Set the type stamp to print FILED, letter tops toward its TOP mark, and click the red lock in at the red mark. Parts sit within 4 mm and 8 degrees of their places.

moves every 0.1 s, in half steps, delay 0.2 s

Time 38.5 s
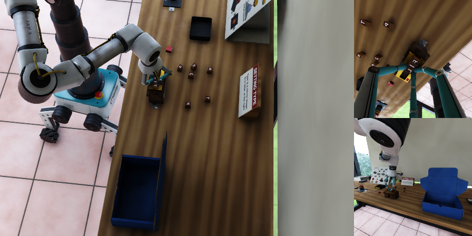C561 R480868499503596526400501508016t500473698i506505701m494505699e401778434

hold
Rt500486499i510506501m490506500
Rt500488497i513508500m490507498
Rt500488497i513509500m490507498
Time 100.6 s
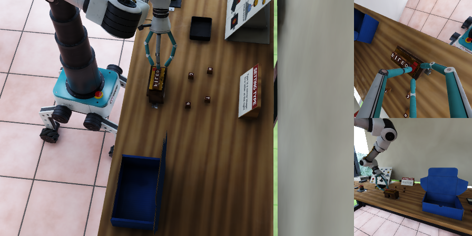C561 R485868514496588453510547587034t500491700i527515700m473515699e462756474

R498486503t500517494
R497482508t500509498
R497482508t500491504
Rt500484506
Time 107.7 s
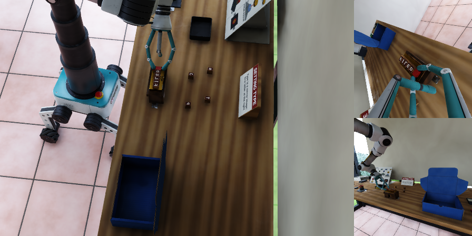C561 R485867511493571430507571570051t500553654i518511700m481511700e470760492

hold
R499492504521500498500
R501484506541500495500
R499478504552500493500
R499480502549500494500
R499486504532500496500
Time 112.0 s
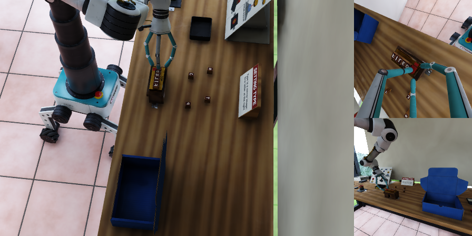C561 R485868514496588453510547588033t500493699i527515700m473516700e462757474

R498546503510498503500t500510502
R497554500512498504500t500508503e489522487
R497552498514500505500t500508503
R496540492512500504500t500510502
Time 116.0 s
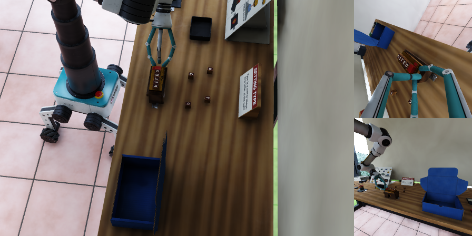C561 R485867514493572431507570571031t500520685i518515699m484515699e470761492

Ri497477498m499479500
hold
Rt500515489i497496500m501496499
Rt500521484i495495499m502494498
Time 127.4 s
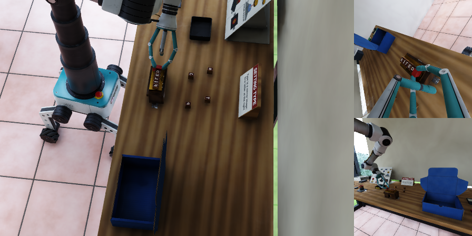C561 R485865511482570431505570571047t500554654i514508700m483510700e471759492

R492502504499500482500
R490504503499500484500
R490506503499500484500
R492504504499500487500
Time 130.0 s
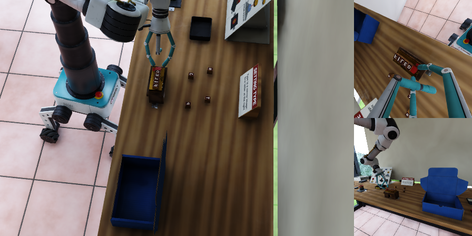C561 R485865513496589456509545589053t500554654i519511699m480511699e461753471

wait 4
R497498500
hold
hold
R499498502
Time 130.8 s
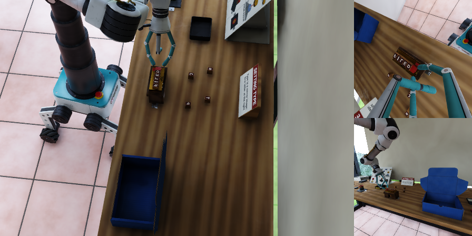C561 R485865513496590456509545589053t500554654i519511699m480511699e461753471

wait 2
Rt500483518i508505500m493504500
hold
Rt500482518
Rt500479516
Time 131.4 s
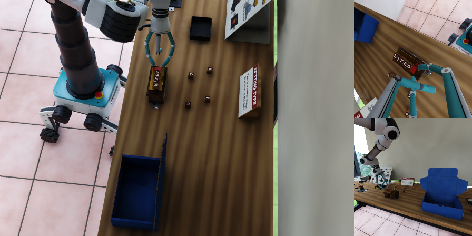C561 R485865513496590456509545589052t500549660i521512700m479512699e461753471

Rt500479515
Rt500477513
Rt500479511
Rt500483509
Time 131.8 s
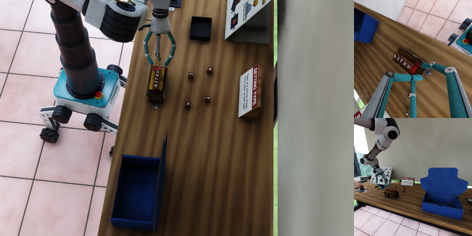C561 R485865513496590456509545589042t500520685i527516699m474515699e461753471

Rt500488507
hold
hold
hold
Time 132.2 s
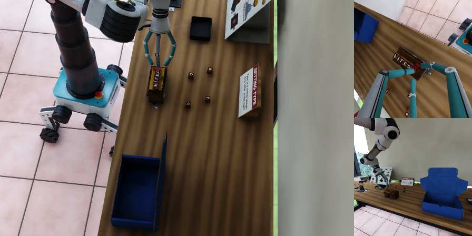C561 R485865513496590456509545589031t500496698i527516699m474515699e461753471

R499506504
R499514504502500501500
R499520504
R499520502e502506504
R499520502e502506504
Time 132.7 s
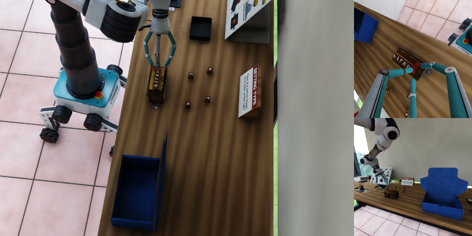C561 R485866513496590456508544589033t500494700i527516699m474515699e461754471

R497524500t500502500e500514503
R498530499t500504500e499522502
R498536496t500507500
R498538496t500511500
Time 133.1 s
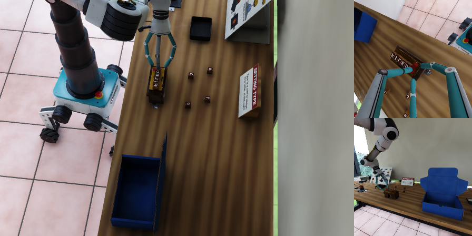C561 R485868514496590456509545589035t500491699i527516699m474515699e462755473

R498542493t500511501
Rt500511501
Rt500512500
Rt500515498
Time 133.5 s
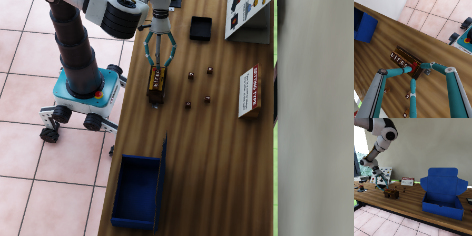C561 R485868514496589454509546588036t500489701i527516699m474515699e462755474

R497542490t500518496
R497532490t500521494
R497520490t500522492
R496506492t500523491
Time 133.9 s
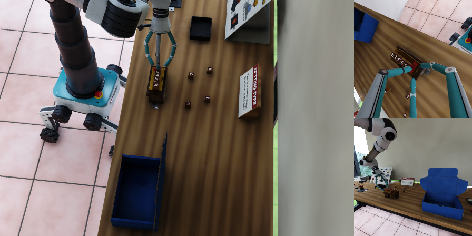C561 R485868514496588453509547588036t500489701i527516699m474515699e462756474

R497494498t500522492
R498484503t500518494
R497482508t500506499
R497484508t500490505
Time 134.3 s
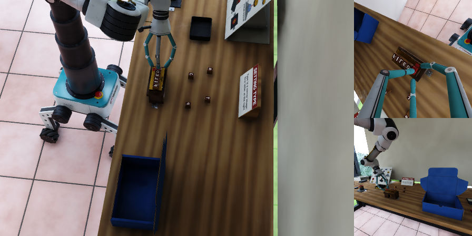C561 R485867512496589455508545589030t500502696i527516699m474515699e461755472

R496488505t500484506
Rt500488504
Rt500494501
hold
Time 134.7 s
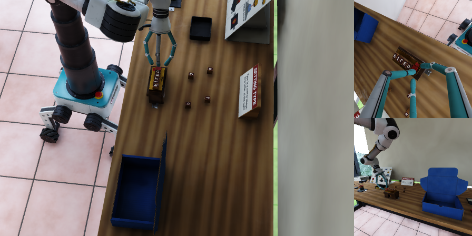C561 R485865513496590456508544589029t500500698i527516699m474515699e461753471

hold
Rt500525489i490494500m509495500
Rt500525489
Rt500524487
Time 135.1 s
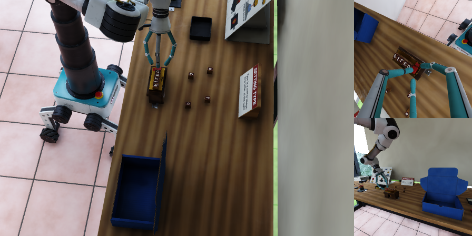C561 R485865513496590456508544589031t500495699i527515699m474515699e461753471

Rt500522485
Rt500521484
Rt500520483
Rt500515484
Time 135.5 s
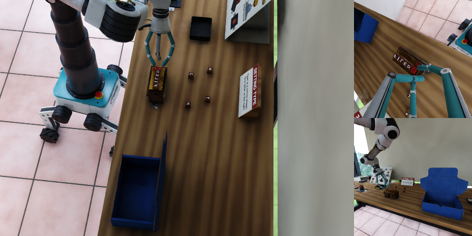C561 R485865513496590456508544589036t500533679i517510699m482510699e461753471

Rt500510486
Rt500506489
hold
Rt500501498
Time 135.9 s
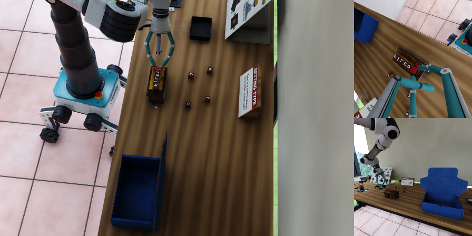C561 R485865513496590456508544589049t500552658i517510699m482510699e461753471

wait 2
R499500502487500501500
R499504502473500503500
R499508502460500503500
R500512503455500504500e548526597
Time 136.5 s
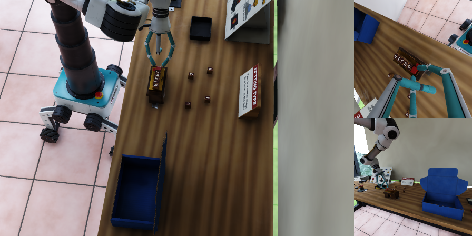C561 R485865513495588453508547588050t500553654i517510699m482510699e461753472

R499512502458500504500
R499512502468500504500
R499510502482500501500
R497506500
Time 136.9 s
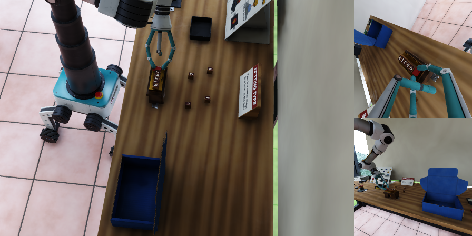C561 R485866511493574433507567574050t500553654i517510699m482510699e469757487

R497502500
hold
hold
hold
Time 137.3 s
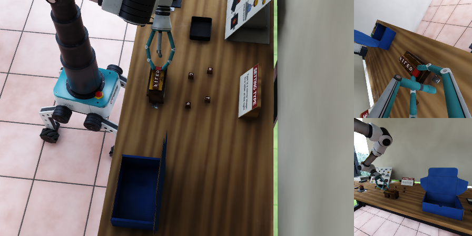C561 R485867511493570429507571570050t500553654i517510699m482510699e470760492

Ri498499500m502498500
hold
hold
Ri498500500m503499501
Ri497500500m504499501
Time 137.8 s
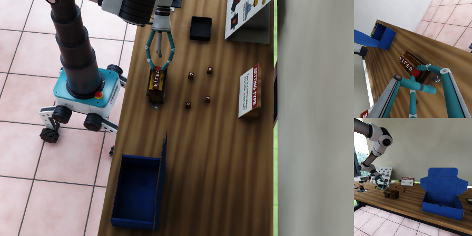C561 R485868511493571429507571570048t500553654i516509700m483509699e470760492

Ri496500499m506499500
Ri495499499
Ri494499498m506500497
Rm506500496
Ri493499498m506500496
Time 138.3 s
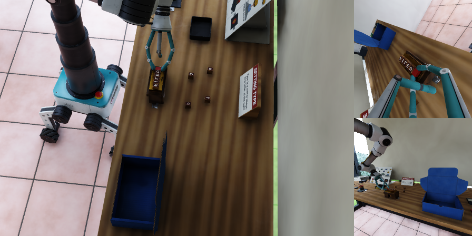C561 R485868511493571429507571570047t500553654i516509700m484509701e470760492

hold
hold
R500496503
R500492503
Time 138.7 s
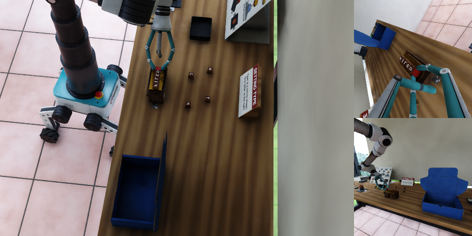C561 R485868511493571429507571570047t500553654i516509700m485509698e470760492

R500490503
R498490503
hold
hold
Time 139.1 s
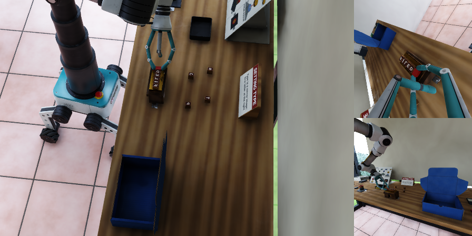C561 R485867511493570429507571570047t500553654i516509700m485510698e470759492

hold
R500492503
R499488504
R499480504
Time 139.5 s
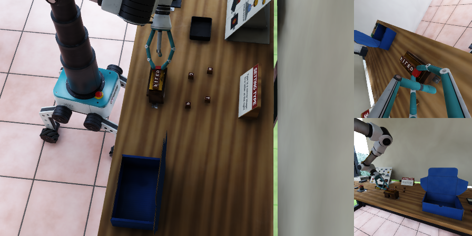C561 R485866511493571429507571570047t500553654i516509700m485510698e470759492

R498474506500502497500
R495474514504506488500
R487478521509512474500
R479492532519520457500
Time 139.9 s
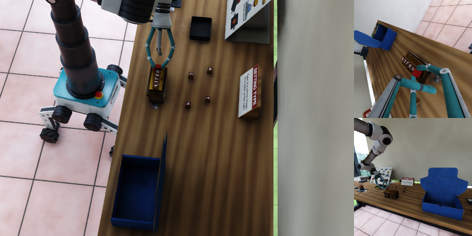C561 R485864511493571429507571570047t500553654i516509700m485510698e470757491

R472504539527528443500
R469516546534534433500
R466522550539540430500
R465530551545542429500
